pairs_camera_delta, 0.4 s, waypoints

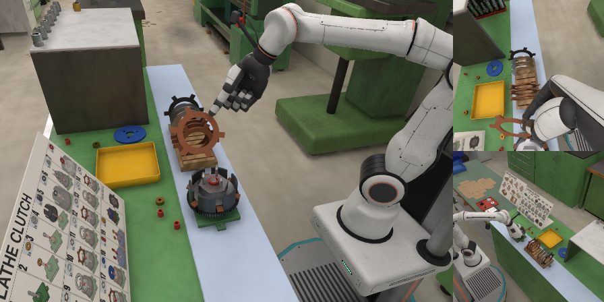R -35 -116 896, -62 78 -3, -1 2 100, 0, tips 20 57 175, 23 75 178, 9 64 89, -15 60 80, -31 60 72. Base. Camera 1498, 4 -81 -59

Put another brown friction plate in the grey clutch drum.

position x=+20 y=+29 z=-24 rotation rx=-27.7 ry=+3.7 rz=+1.8 thumb thumb_x=+5 thumb_y=+32 thumb_z=-15 index index_x=+6 index_y=-33 index_z=-16 middle middle_x=+0 middle_y=+0 middle_z=+0 ring ring_x=+0 ring_y=+0 ring_z=+1 little little_x=+1 little_y=+0 little_z=+0 | base forward=+0 left=+0 turn_left=+0.0
